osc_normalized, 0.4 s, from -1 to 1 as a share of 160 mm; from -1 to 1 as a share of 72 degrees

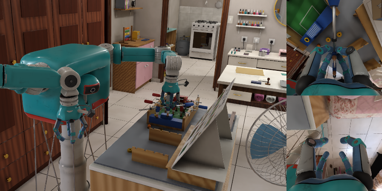R 272 -364 183, 1 0 -100, -71 -70 -1, 44, tips 0 -29 123, 29 0 123, 0 29 123, -29 0 123. L 466 157 157, -1 -1 -100, 100 8 -1, 13, tips 0 12 123, 12 0 122, 0 -14 123, -15 0 123. Base. Camera 852 -1131 675, -36 87 -33, 92 39 4

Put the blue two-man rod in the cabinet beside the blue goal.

[0.000, 0.000, 0.000, 0.000, 0.000, 0.000, 0.30, 0.000, 0.000, 0.000, 0.000, 0.000, 0.000, 0.000, 0.000, 0.000, 0.000, 0.000, 0.000, -0.004, 0.420, -0.029, -0.004, 0.000, -0.221, 0.99, 0.000, 0.000, 0.000, 0.000, 0.000, 0.000, 0.000, 0.000, 0.000, 0.000, 0.000, -0.006, 0.000, 0.000, 0.000]
